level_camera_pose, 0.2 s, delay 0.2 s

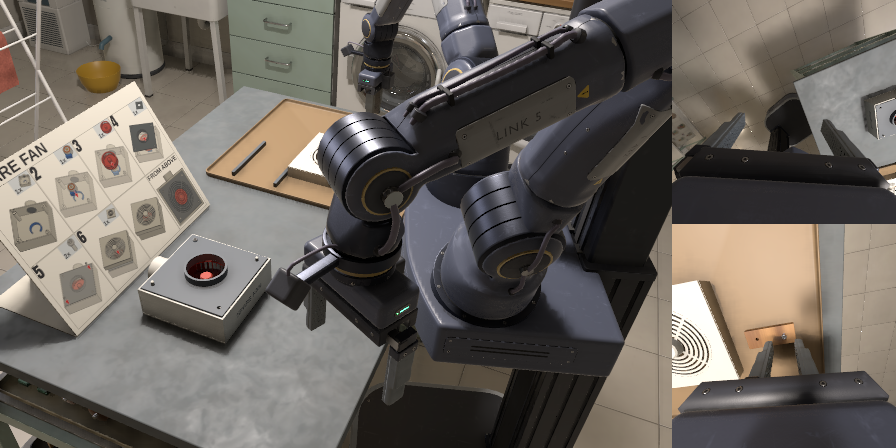R 123 735 1427, 0 100 0, 47 0 89, 30. L 34 483 411, 0 100 0, -64 0 77, 110. Base. Camera 805, 2 61 79, 100 -4 0
R531684607500600500547500589030 L509621353500600500436500577110 B500500500

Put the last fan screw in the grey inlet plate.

R531687607500600500547500589020
